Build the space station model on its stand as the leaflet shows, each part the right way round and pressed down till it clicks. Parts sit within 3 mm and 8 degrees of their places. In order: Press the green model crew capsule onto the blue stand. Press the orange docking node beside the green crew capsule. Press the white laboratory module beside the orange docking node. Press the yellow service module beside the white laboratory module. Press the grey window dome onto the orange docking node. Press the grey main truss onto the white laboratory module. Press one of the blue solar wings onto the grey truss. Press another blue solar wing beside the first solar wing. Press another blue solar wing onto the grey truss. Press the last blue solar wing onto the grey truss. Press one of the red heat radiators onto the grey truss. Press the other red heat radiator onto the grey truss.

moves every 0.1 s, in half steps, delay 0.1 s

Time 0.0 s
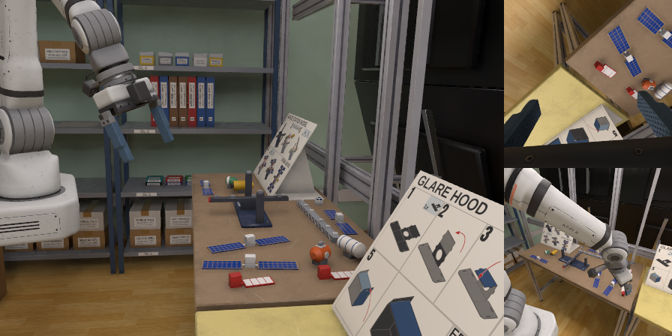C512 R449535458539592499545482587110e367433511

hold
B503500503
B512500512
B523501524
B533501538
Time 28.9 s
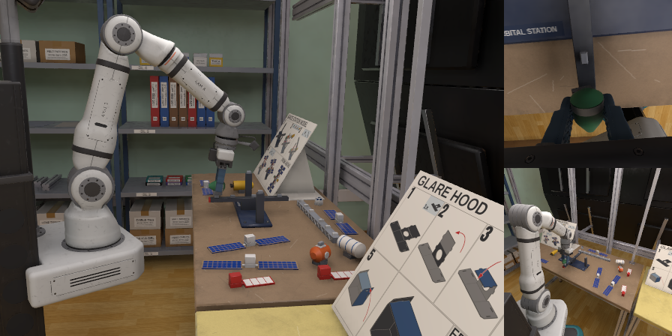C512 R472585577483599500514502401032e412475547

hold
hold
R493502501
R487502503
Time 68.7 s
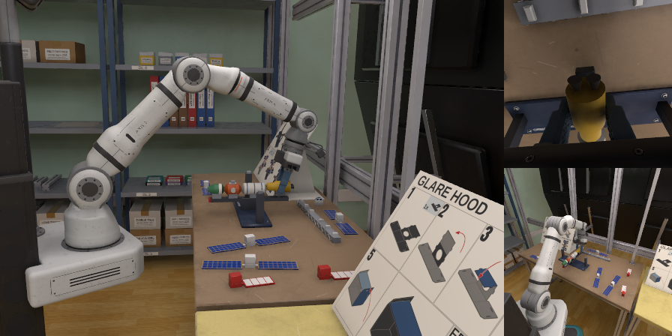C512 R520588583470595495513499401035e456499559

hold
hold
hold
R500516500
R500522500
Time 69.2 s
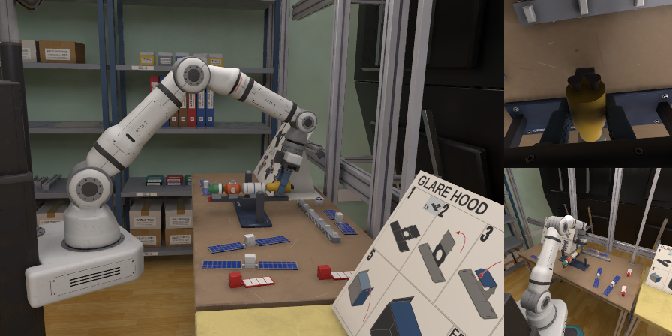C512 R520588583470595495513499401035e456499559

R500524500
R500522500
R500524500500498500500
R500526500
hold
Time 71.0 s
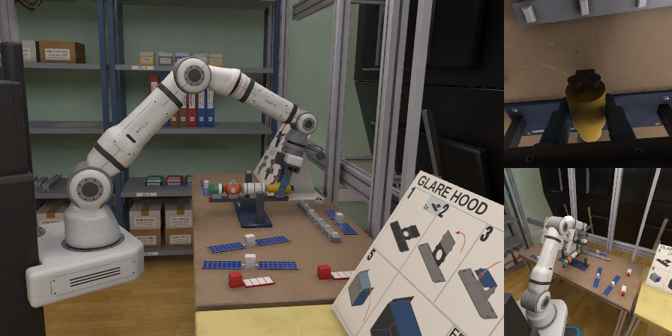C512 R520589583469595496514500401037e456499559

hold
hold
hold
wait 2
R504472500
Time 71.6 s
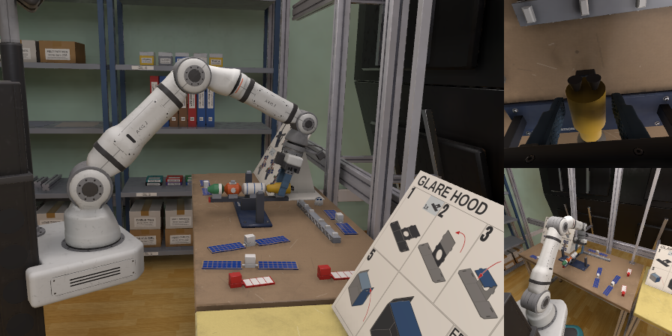C512 R520589583469595496514500401053e456499559

R506442501498504499503
R498420499496518494500
R488420497494536490500
R474434494493552488500
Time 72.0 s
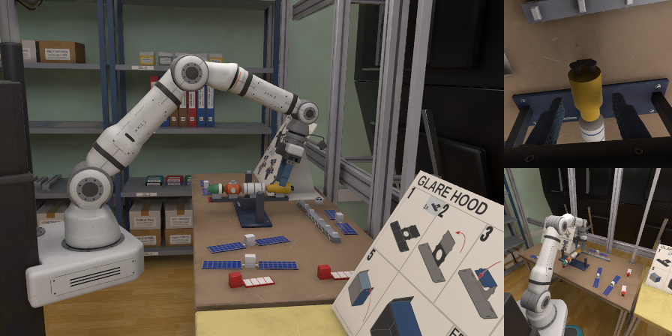C512 R521579583471596496509499400056e453497558

R466454492491560487500
R461464492494564486500
R463466493494564486500
R468466493495566487500
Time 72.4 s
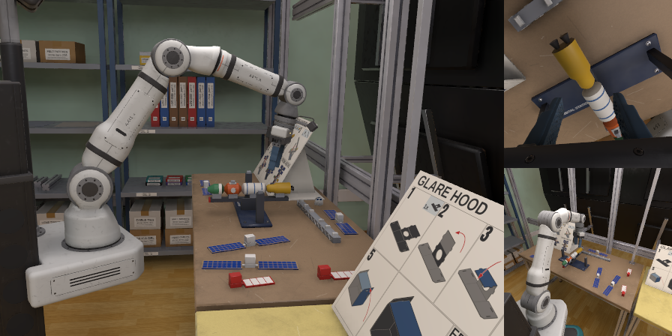C512 R513567582481598501461494408056e437485553

R475468497497566487500
R487472500501566489500
R497476505503566490500
R509480509503566490500
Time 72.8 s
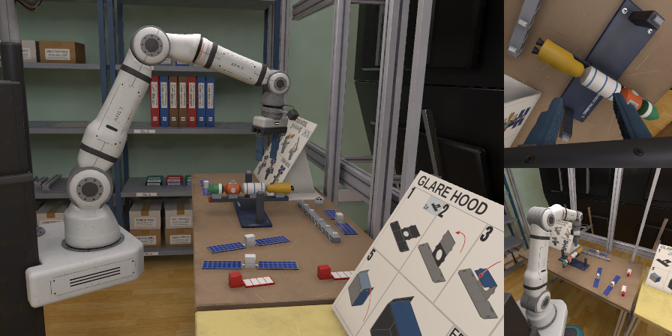C512 R509561581491599506422497437056e428480549

R518480513504566491500
R531484518506566492500
R545488522508566493500
R557492528510566494500
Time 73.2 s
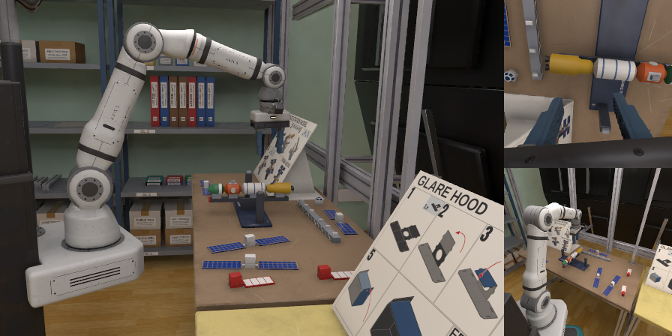C512 R514557584502599511402504481056e427480550

R567496531512564493500
R576498535514564494500
R583500536516564495500
R588508539517566497500
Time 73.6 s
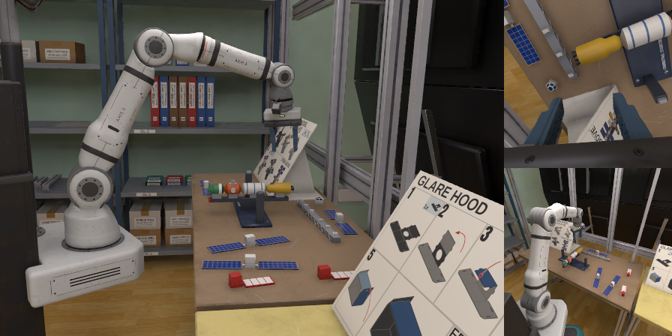C512 R529556591512598516404507529056e436485553

R586520538519564498500
R580554537517556497500
R567590531515548496500
R544614519513532497500
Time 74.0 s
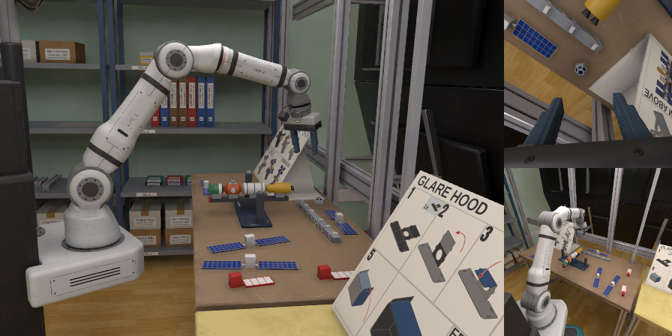C512 R546564599521596520426502567056e449493558

R521618508507516499500
R504596500
R500568500
R498534499
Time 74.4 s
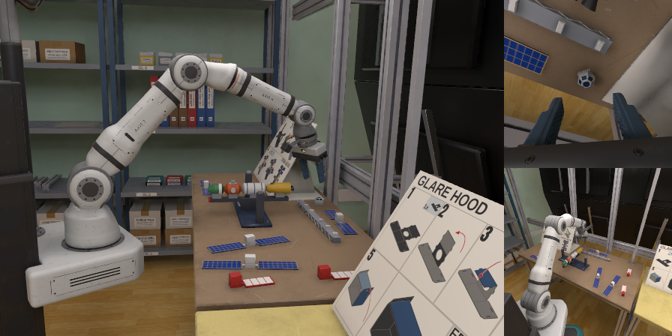C512 R551586601524595521434500575056e455499560

R498512499
hold
hold
R500500500496486498500
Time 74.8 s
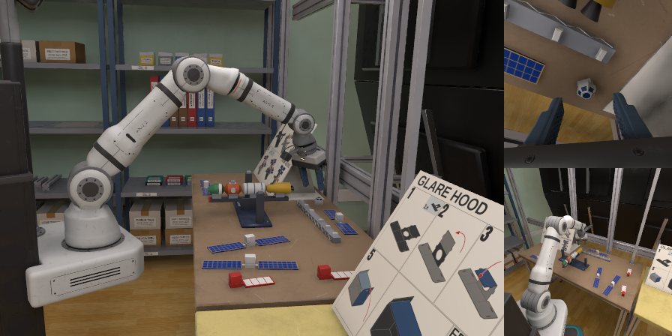C512 R551589601524595521434500575056e455499560

R502500501493472496500
R502500501487456494500
R502502501487444491500
R502502501485438490500
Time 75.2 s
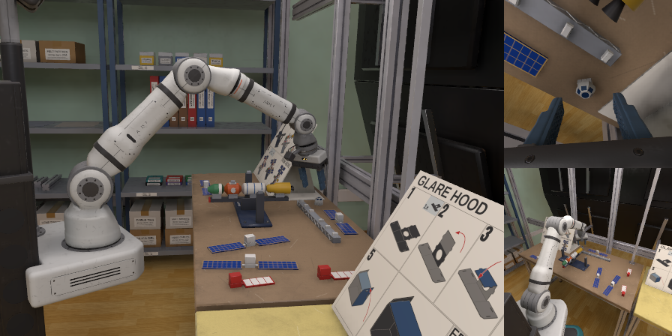C512 R551589601523595521421505561056e456500560

R504502500484436492500
R504502500486434493500
R504502500486434493500
R503502499487434491500
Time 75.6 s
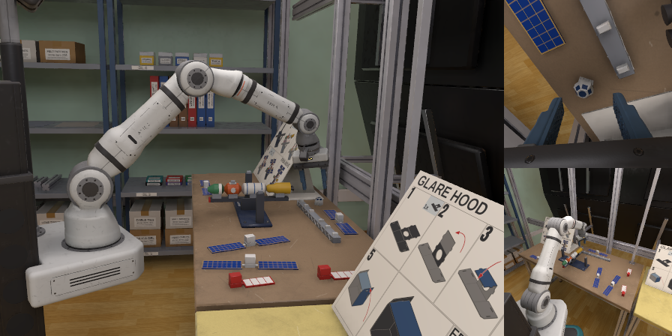C512 R552590601518596521402516512056e459502561

R504502502488434492500
R502502501488436492500
R504500502488434492500
R502500501490434493500
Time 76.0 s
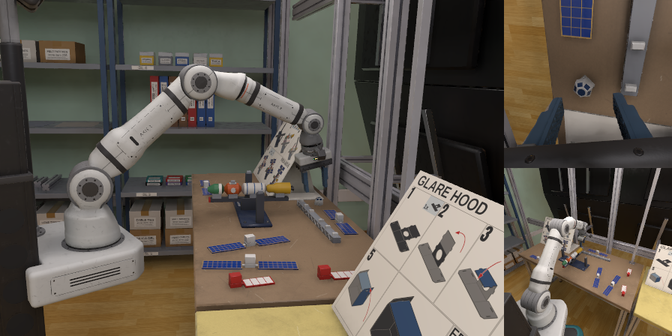C512 R552590601514597520409521464056e461505561

R504502500490434493500
R504504500490434493500
R502502501493434492500
R502502501493434492500
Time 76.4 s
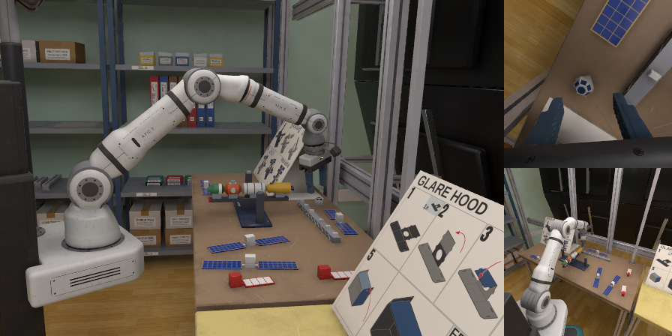C512 R553590601510598520438521424056e463508562

R503500499493434492500
R504502502495434493500
R504502500495434493500
R504502500495434493500
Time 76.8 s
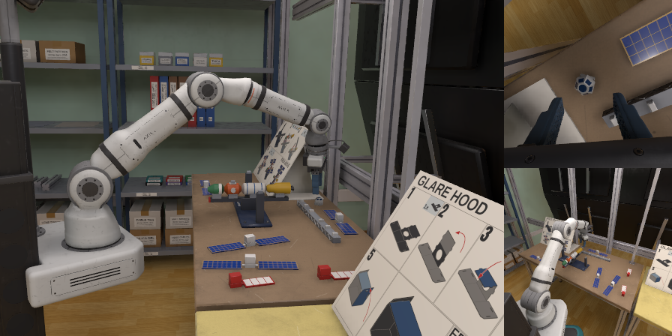C512 R554591602506598520483520404056e465510562

R504502502496432494500
R502502501496432494500
R502502501496434494500
R504500502499434493500
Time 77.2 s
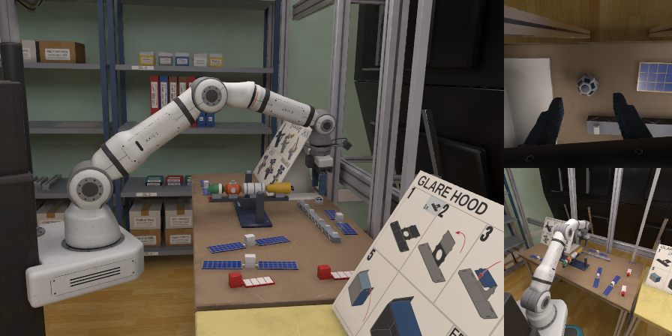C512 R555591602501598519532517407056e468514563

R504500500501434494500
R503502499501434494500
R502502501499432493500
R502502501501432494500
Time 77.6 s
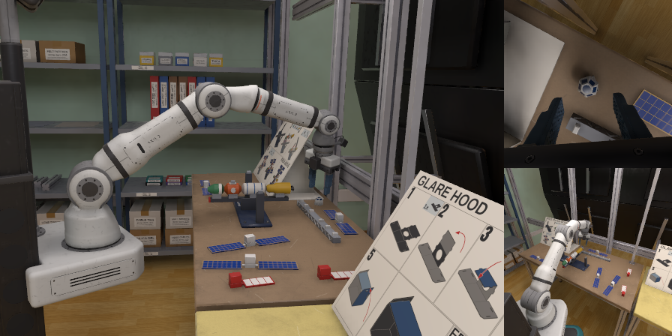C512 R555591602497598519573515433056e471517563

R504502500501434494500
R504502500503434495500
R502500501503434495500
R502502501505434494500
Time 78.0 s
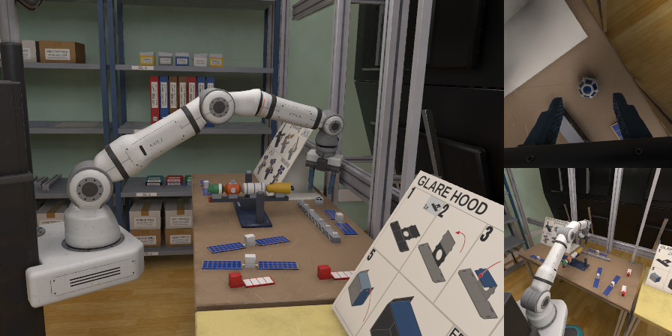C512 R556592602492598518596512476056e473522564

R504502502505432494500
R504502500505432494500
R504502500505434494500
R502500501507434495500
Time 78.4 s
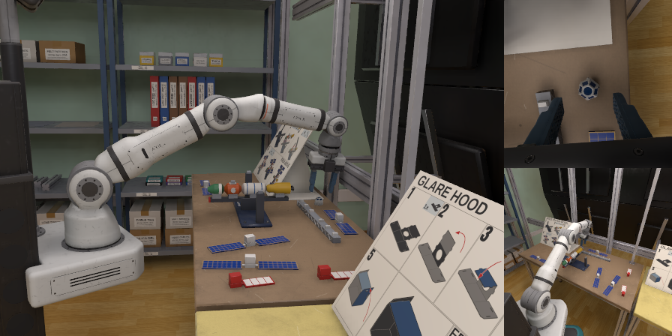C512 R557592602488598517597507525056e476527565

R502502501509436495500
R502510501509444495500
R499516502506456496500
R495528506504474497500
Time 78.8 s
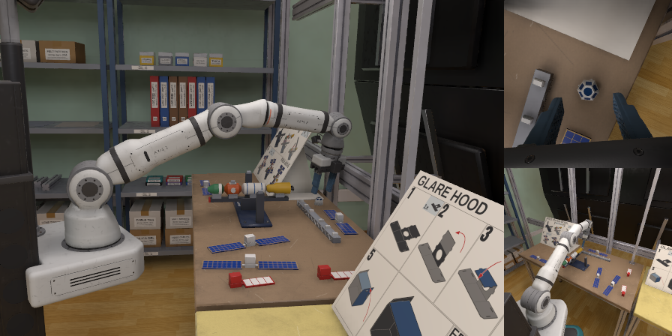C512 R557594603484597517577501564056e478532565

R494538508
R493540505
R493536505
R496522505
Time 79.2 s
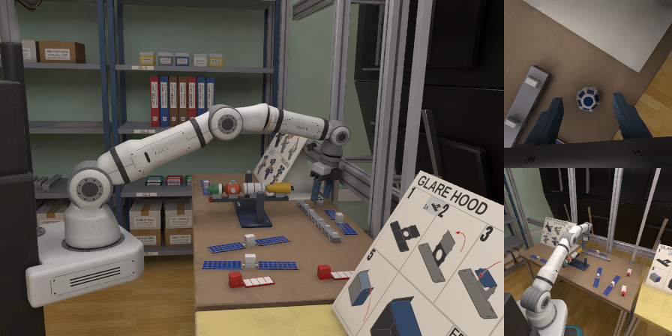C512 R556601604484597517572500569056e478532566

hold
R500500500
hold
R500500500500500500460
R500498500500500500460
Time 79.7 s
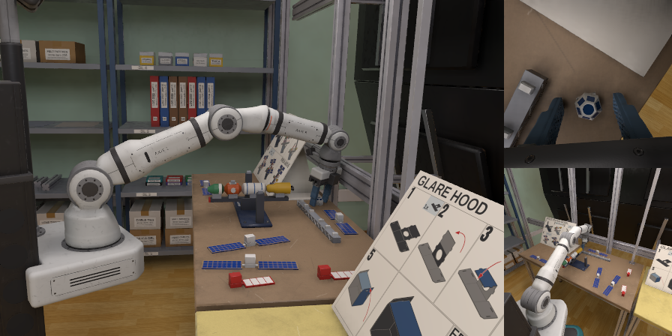C512 R556603605484597517572500569056e478532566

R500498500500500500460
R500500500500500500460
R500500500500500500460
hold
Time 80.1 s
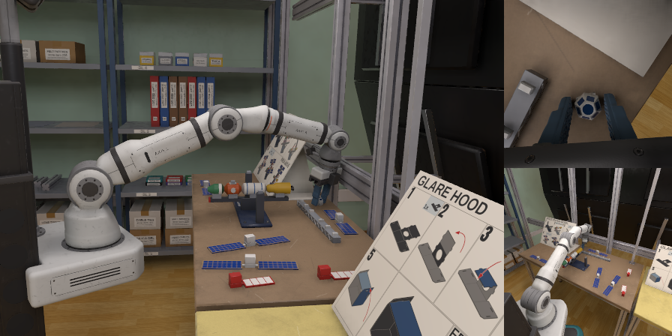C512 R556603605484597517572500569028e478532566

hold
hold
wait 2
R498472499
R499442497
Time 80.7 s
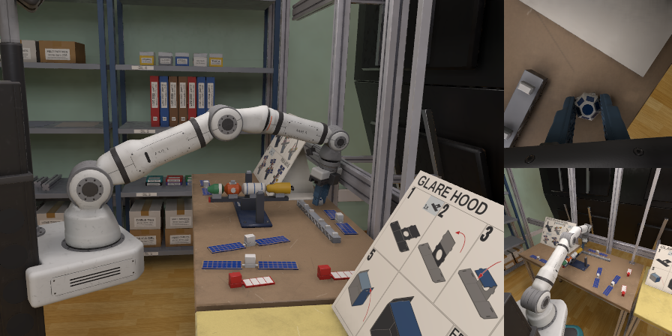C512 R556602605484597517572500569027e478532566

R494414490498502499500
R483408480499506502500
R461410456499514502500
R441424433499522502500
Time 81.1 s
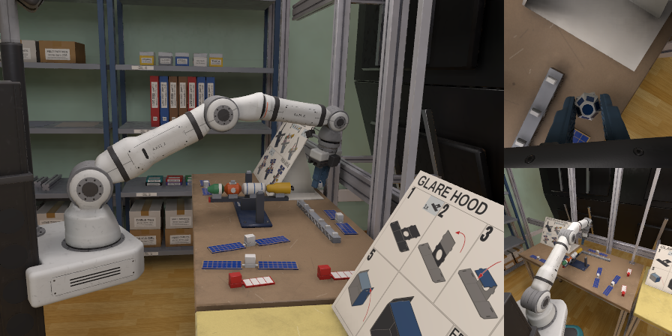C512 R552584600484597517576500565027e472520563

R424438418497528501500
R415450414496530503500
R406460418496532503500
R397466429498534504500
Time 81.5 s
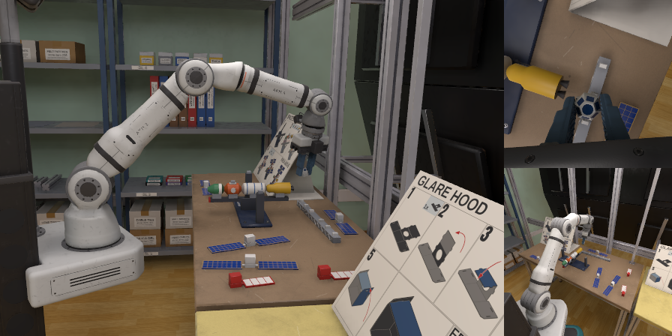C512 R535573583488597519588502547027e453495552

R384476450498534504500
R377486469498534504500
R371498490498534504500
R370506505498532504500
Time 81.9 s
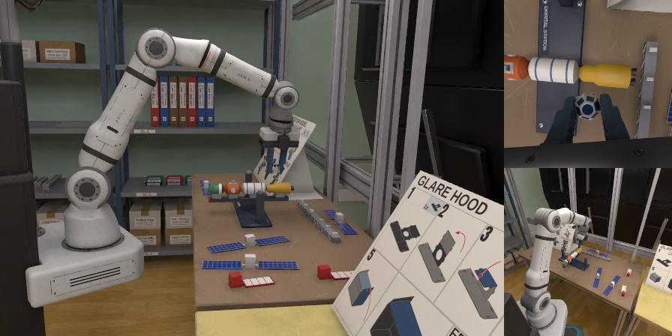C512 R509570575491597521597504523027e429480545

R376510513498530504500
R388512514500528504500
R421520510501520503500
R457528506501510503500
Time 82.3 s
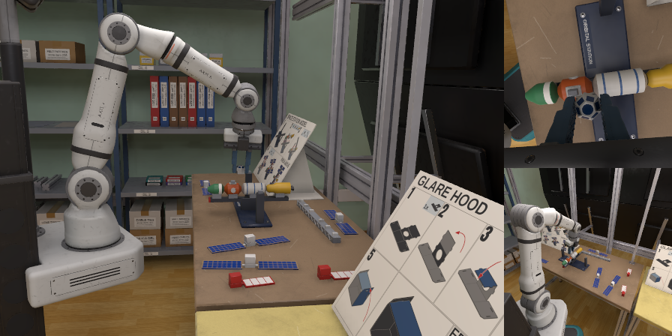C512 R486573577494597522600505504027e410474543

R483522503
hold
hold
hold
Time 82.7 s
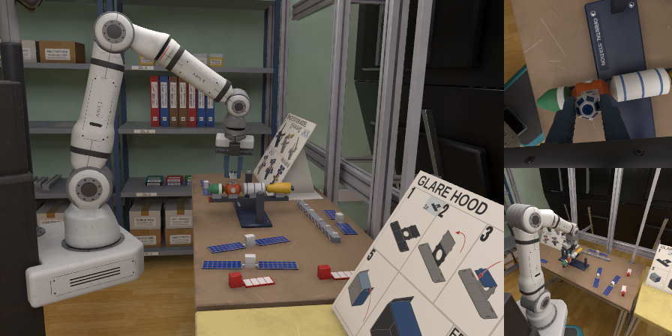C512 R484575578493597522600507503027e410474543

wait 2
R499504502500502500500
R499510502
R500510504
R500506504
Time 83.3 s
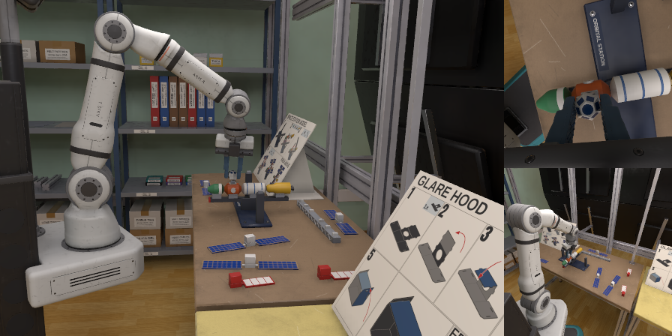C512 R484576578493597522600507502027e410474543

R500504504
R499506502
R500506500
R501510498
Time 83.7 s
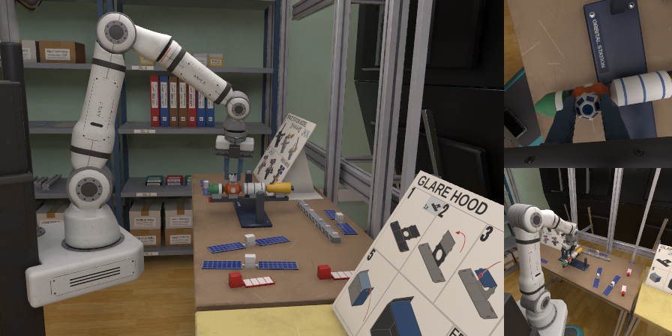C512 R484577579493597522600506502027e411474543

R501514498499500502500
R501516498
R501518498
hold
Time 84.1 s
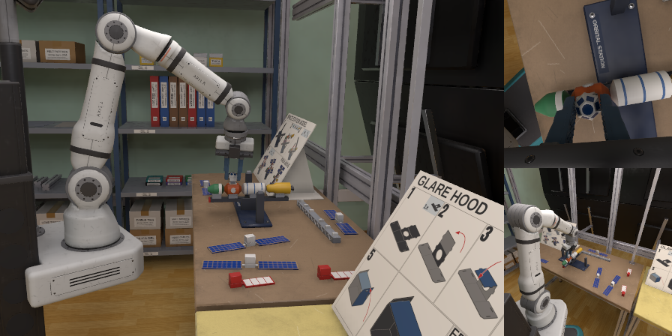C512 R484577579493597523600506502027e411474543

hold
R501506498
R501494498
R501492498
R498494499
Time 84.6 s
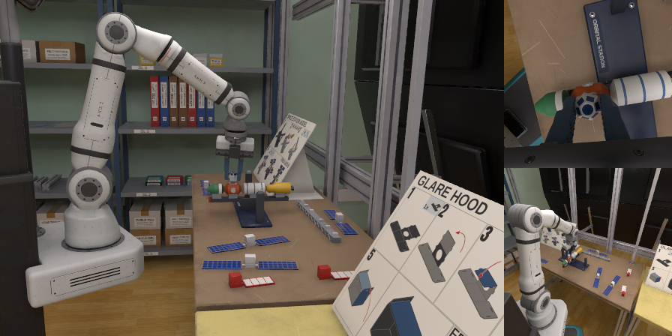C512 R484577579493597522600507502027e410474543

hold
hold
hold
R500502500
R501504503
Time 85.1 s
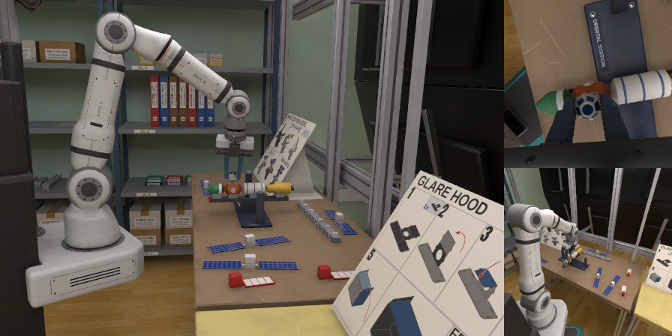C512 R484577579493597522600507502027e410474543

R500504504
R500504504
R499506502
R500506500
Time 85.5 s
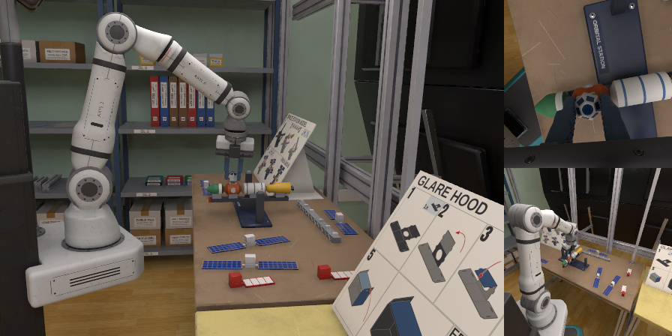C512 R484577579493597522600507502027e411474543

R498510499
R498514499
R500518500
hold
hold
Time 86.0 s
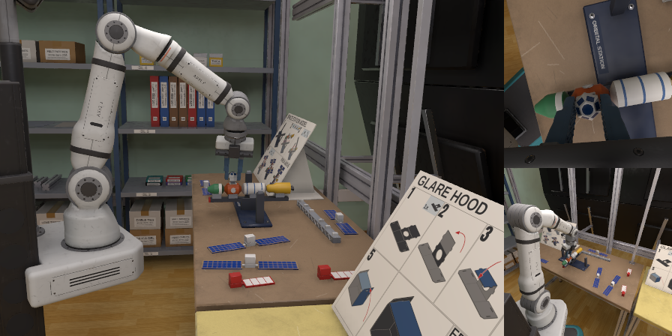C512 R484577579494597522600506502027e411474543

R500506500
R500494500
R498492499
R498494499
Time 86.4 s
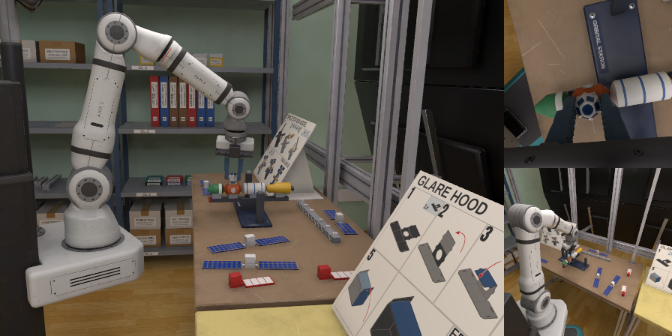C512 R484577579493597522600507502027e410474543

hold
hold
R500500496
R500502491
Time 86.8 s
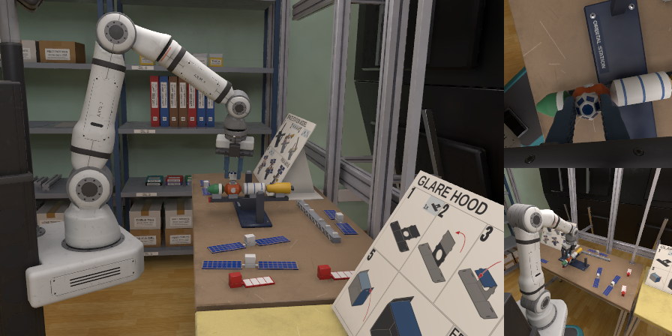C512 R484577579493597522600507502027e410474543

R501504494
R500504500
R499506502
R499506502
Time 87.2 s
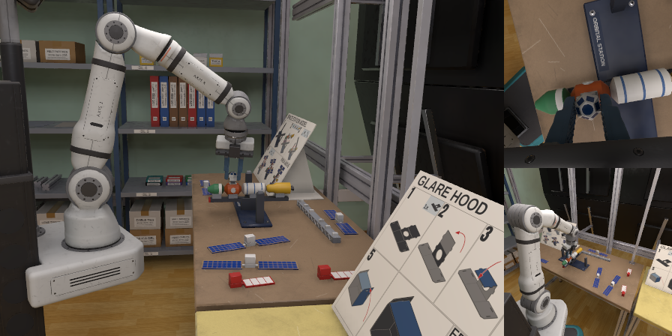C512 R484577578493597522600507502027e411474543

R500506500
R500510500
R500514500
R500518500
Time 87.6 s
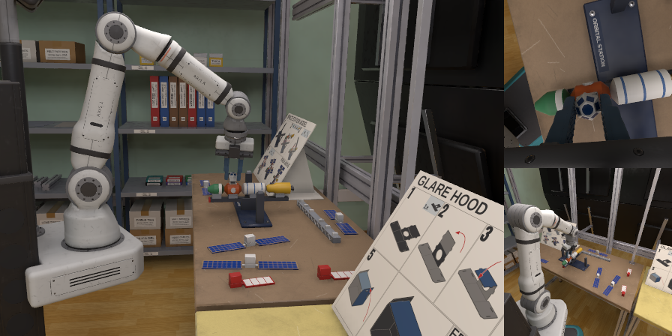C512 R484577578493597522600506502027e411474543

hold
hold
R500506500
R500496500
R500492500
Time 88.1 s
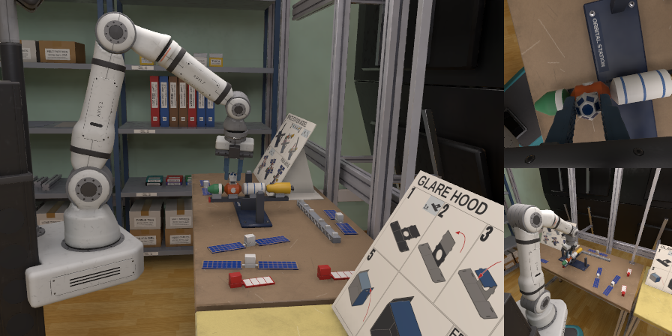C512 R484577578493597522600507502027e411474543

hold
hold
hold
R498500499
R498502499
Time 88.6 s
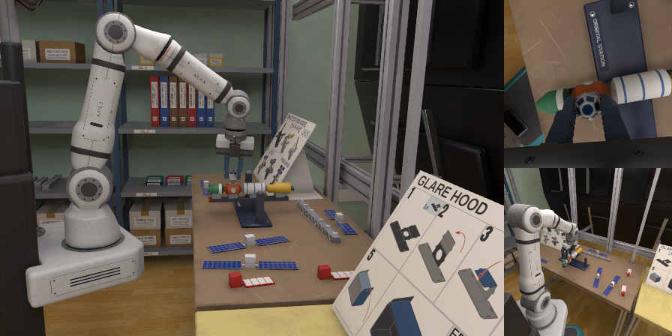C512 R484576578493597522600507502027e410474543

R497504501
R498506504
R498506504
R501506503
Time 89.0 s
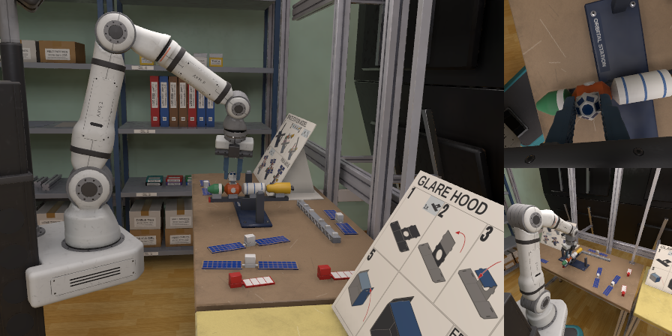C512 R483577579493597522600507502027e410474543

R500506500
R500510500
R500514500
R500518500
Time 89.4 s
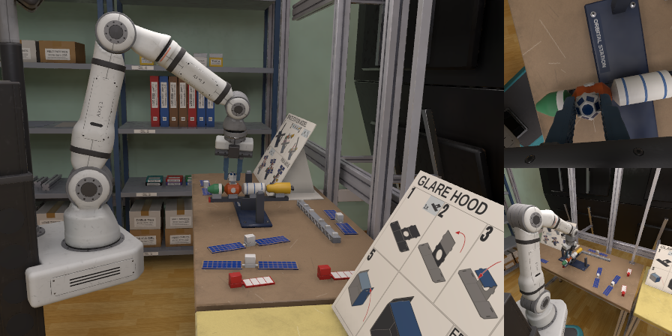C512 R483577579493597522600506502027e411474543

hold
hold
R500506500
R500496500
